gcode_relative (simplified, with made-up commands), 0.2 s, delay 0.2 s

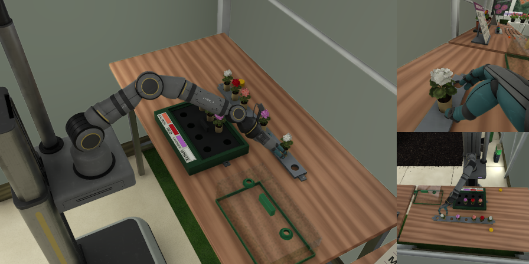R 684 -245 64, 65 0 -76, 0 -100 0, 51, tips 13 7 105, 18 71 106, 3 71 105. Base. Camera -7 -993 1116, 31 64 -70, 90 -44 -1

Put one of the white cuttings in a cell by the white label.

G91 G1 X9.1 Y-0.3 Z-7.8 A0.0 B0.0 C0.0 S43.4
M100 (thumb) 0.0 3.9 0.0
M100 (index) 0.0 -4.2 0.0
M100 (middle) 0.0 -5.2 0.0
